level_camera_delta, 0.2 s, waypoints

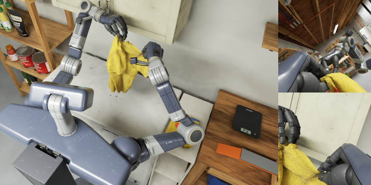R 62 670 789, -28 72 63, 25 -58 78, 0, tips 14 41 125, 22 51 126, 2 48 125, -13 47 121, -27 49 109. L -50 630 838, 58 67 -47, -51 75 42, 0, tips 14 -39 124, 23 -51 126, 3 -53 127, -12 -48 122, -28 -49 109. Base. Camera 1211, 4 77 63, 100 -5 0

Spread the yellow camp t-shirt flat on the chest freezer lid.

R505465500502498471500t505533483i497479490m503492495r500501501l500500500 L500500500500500500500t505468485i495519491m501510495r500500500l500499500 B500500500
